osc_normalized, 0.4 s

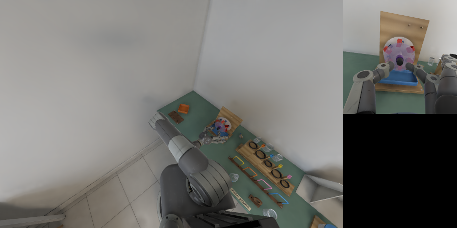R 460 -311 120, 46 -89 0, -88 -46 10, 28, tips 0 -27 175, 30 110 169, 0 25 178, -30 109 169. Base. Camera 15 146 998, 61 -9 -79, -14 -99 0

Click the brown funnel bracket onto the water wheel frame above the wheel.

[-0.087, 0.077, 0.149, 0.437, 0.076, -0.143, 0.64, 0.000, -0.006, 0.000, 0.000, 0.066, -0.057, 0.000, 0.000, 0.000, 0.000, 0.064, -0.050, 0.000, 0.000, 0.000]
